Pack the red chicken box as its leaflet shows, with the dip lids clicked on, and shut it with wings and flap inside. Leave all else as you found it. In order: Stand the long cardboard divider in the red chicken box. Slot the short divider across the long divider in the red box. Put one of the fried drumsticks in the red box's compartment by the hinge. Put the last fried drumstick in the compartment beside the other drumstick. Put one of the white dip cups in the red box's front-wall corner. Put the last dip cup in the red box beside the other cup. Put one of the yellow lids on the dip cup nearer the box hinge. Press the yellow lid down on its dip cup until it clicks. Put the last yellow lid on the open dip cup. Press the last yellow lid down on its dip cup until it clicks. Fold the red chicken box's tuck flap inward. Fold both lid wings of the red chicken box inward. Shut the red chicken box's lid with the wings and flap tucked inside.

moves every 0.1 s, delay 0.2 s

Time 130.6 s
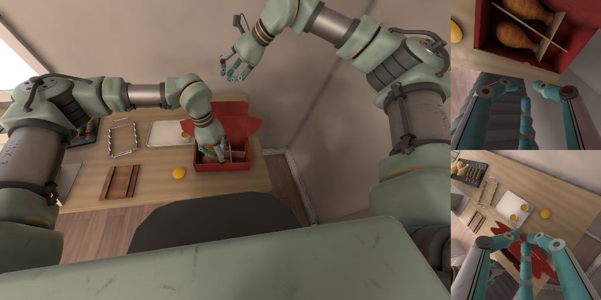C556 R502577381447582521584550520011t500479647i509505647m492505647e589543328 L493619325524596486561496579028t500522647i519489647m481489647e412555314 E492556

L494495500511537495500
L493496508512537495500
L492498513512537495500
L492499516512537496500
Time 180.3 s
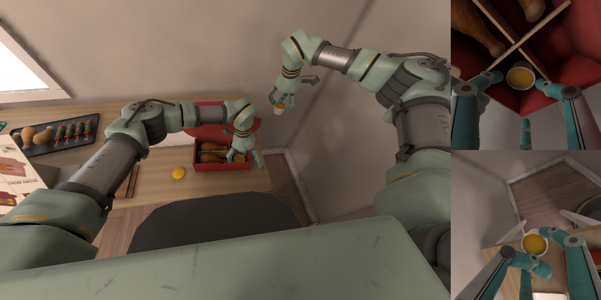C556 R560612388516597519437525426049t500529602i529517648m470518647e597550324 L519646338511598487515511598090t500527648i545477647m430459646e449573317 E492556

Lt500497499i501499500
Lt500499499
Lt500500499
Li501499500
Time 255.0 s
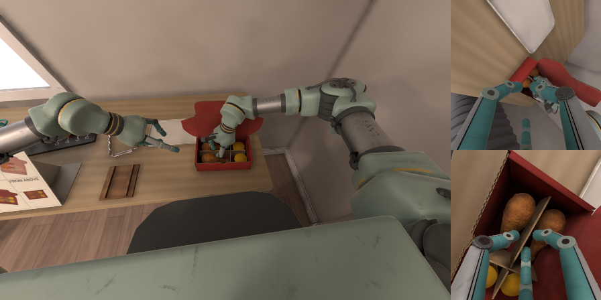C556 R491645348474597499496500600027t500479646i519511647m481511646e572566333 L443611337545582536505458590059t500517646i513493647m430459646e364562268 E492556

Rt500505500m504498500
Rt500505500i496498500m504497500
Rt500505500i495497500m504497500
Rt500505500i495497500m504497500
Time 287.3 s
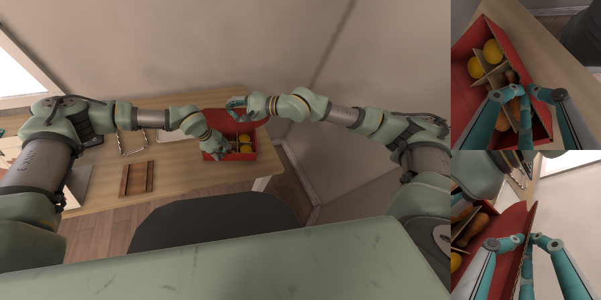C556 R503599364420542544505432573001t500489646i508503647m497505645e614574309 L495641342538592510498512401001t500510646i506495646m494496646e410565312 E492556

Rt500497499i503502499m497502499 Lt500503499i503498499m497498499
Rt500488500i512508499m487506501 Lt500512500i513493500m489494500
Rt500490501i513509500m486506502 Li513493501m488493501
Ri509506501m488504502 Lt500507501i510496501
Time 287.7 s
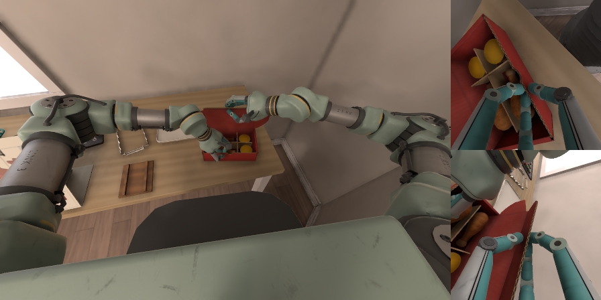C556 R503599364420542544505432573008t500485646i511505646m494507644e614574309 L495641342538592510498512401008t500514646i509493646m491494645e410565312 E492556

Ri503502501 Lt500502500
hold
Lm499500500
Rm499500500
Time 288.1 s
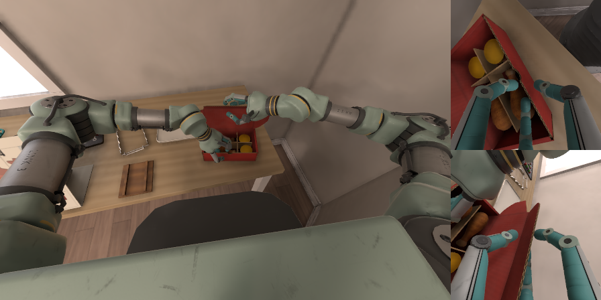C556 R503599364420542544505432573032t500476647i521512647m480512647e614574309 L495641342538592510498512401031t500524646i521488647m480488647e410565312 E492556

hold
hold
hold
hold
L499500499
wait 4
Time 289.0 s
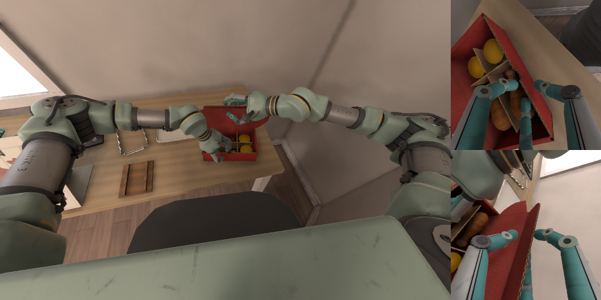C556 R503599364420542544505432573032t500476647i521512647m480512647e614574309 L495641342538592510498512401031t500524646i521488647m480488646e410565312 E492556

R500498499 L500496498
R502496499 L499492498
R507493497 L497484498
R514489493 L493477499
R525484488 L485468499
R535480484498500499500 L476463499500499499500
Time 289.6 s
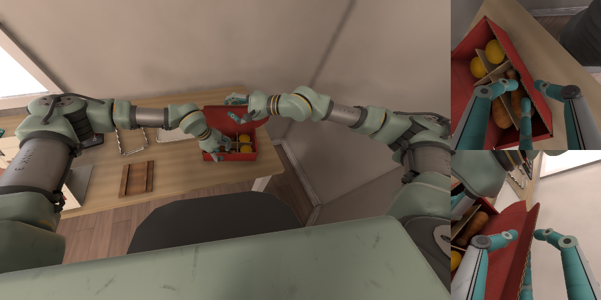C556 R505598364420542544505432573032t500476647i521512647m480512647e614573308 L495639342538592510498512401031t500524646i521488647m480488646e409564312 E492556

R546478484492502499500 L464459500500497497500
R553480488486504497500 L454458502499494495500
R559488497477508496500 L445458506499492493500
R561498505471510495500 L441459512499490492500
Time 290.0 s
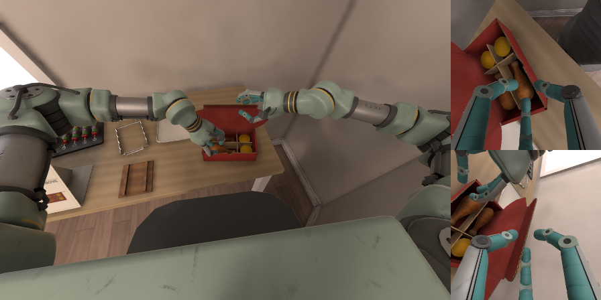C556 R516592360421544543505435576032t500476647i521512647m480512647e622567302 L487627342540591511500512401031t500524646i521488647m480488646e402557309 E492556

R559514513466513494500 L441462520499490491500
R554527519465514493500 L444465530498490490500
R546537525466516492500 L452472541498490490500
R537539528469516492500 L460479550498490490500
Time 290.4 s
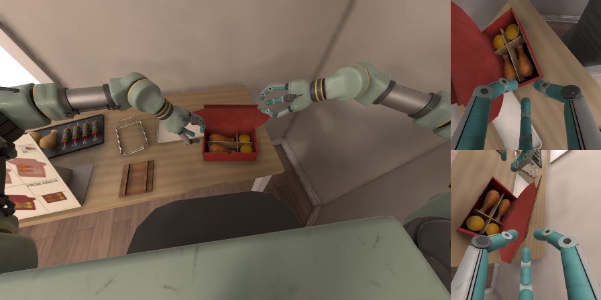C556 R537593363429561535512461591032t500476647i521512647m480512647e630558294 L469614347546587515511511401032t500524646i521488647m480488646e386552299 E492556

R527534525476513492500 L473488555498490491500
R518525519483510494500 L484495554498491491500
R509514511490506496500 L495500544499493493500
L501503531499495495500
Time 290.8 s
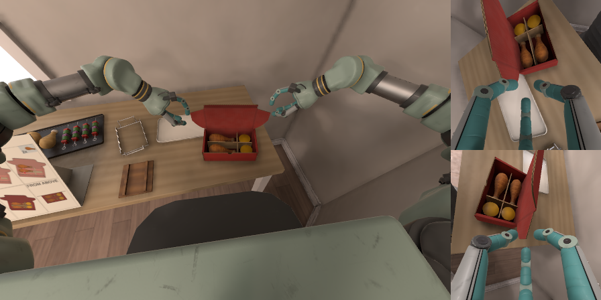C556 R549606371440576523525491596032t500476647i521512647m480512647e626558299 L457608363554582518523506403032t500524646i521488647m480488646e382552295 E492556

R501500500 L502502517
L501500507
hold
hold
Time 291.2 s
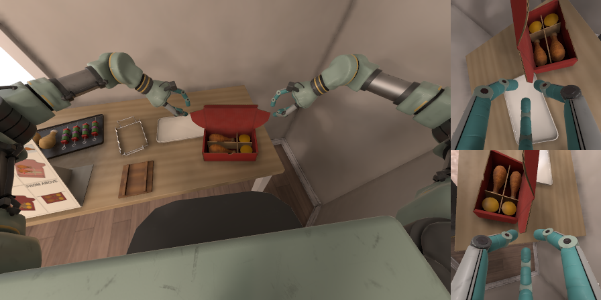C556 R551609373442579520529497596032t500476647i521512647m480512647e623558302 L456609373558579519528503404032t500524646i521488647m480488646e387555299 E492556

hold
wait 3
R500499499
hold
hold
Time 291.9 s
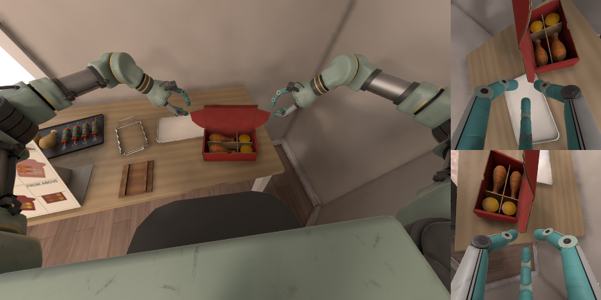C556 R551609373443579520529496596032t500476647i521512647m480512647e623558302 L457609373557579520529503404032t500524646i521488647m480488646e388556300 E492556

hold
R495502500 L503502499
R491505501 L508506500500499499500
R485511503 L514512500500498499500
R481515505499500500500 L518515501
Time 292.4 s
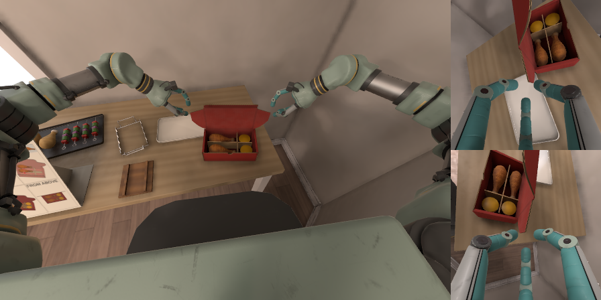C556 R550609374443579520529496596032t500476647i521512647m480512647e623558302 L457609374557579520529503404032t500524646i521488647m480488646e388556300 E492556

R479515503 L520514500500498500500
R480512501 L519512499
R484507499 L514508498
R488504498 L510504497
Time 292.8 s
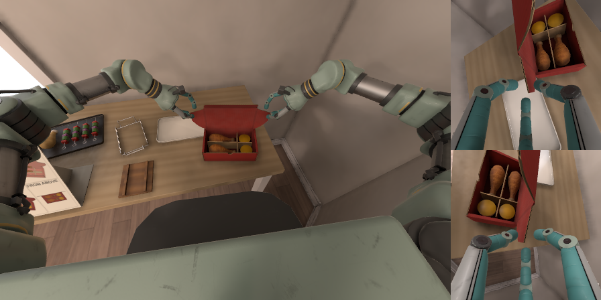C556 R545614375442579519529497596032t500476647i521512647m480512647e620561306 L463614374558579521531503405032t500524646i521488647m480488646e391558302 E492556

L506501497
R496500498
hold
hold
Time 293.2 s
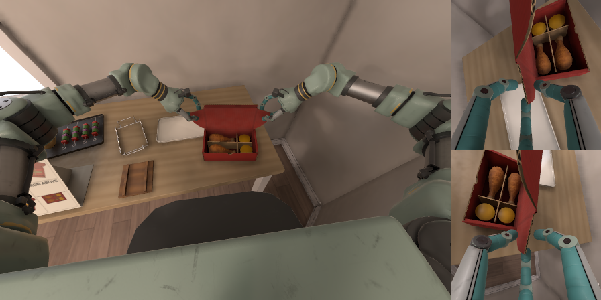C556 R541616375443579519529497596032t500476647i521512647m480512647e618562308 L466616374557579521531503405032t500524646i521488647m480488646e393560303 E492556

hold
Rt500504500i496498500m504498500 Lt500496500i496502500m503502500
Rt500505500i495497500m504497500 Lm504502500
Rt500505500i495497500m504497500 Lt500496500i495502500m504502500
Rt500505500i495497500m505497500 Lt500496500i495502500m504503500
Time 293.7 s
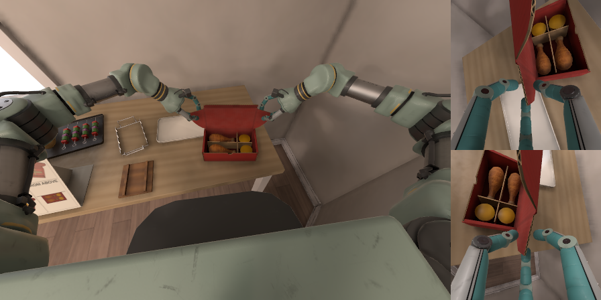C556 R541616375442579520529497596028t500478647i519511647m481511647e618562308 L466616374557579521531503405028t500522646i519489647m481489647e393560303 E492556

Rt500505500i495497500m505497500 Lt500496500i496503500m504503500
Rt500505500i495497500m505497500 Lt500496500i496503500m504503500
Rt500505500i495497500m505497500 Lt500496500i495503500m505503500
Rt500505500i494497500m505497500 Lt500496500i495503500m505503500
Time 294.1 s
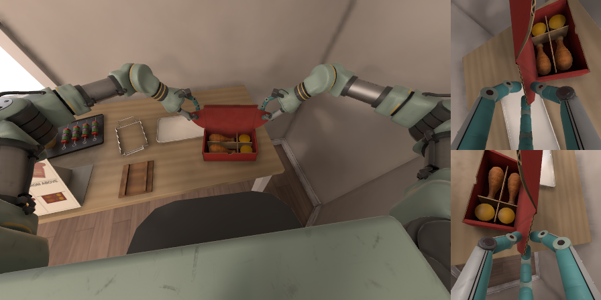C556 R541616375442579520529497596016t500484647i513508647m486508647e618562308 L466616374557579521531503405017t500517646i514492647m485491647e393560303 E492556

Rt500500499i494497499m506496499 Lt500496501i495503500m505503500
Rt500500499i494497499m506496499 Lt500495500i495503499m505503499
Rm506495499 Lt500501500i495503500m506504499
Rt500504499i496498498m505496497 Li496502500m506504499
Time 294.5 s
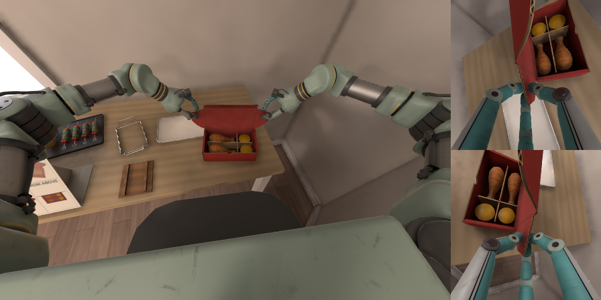C556 R541616375442579520529497596006t500487647i507504647m491507648e618562308 L466616374557579521531503405007t500513647i509495647m490493648e393560303 E492556

Rt500510496i489494493m511492492 Lt500495498i497502498m504504497
Rt500515492i483491487m518489486 Lt500488495i490505493m510507492
Rt500515492i482490487m518489486 Lt500483492i484509488m516510487
Rt500515492m518489486 Lt500483491i482510486m518512486
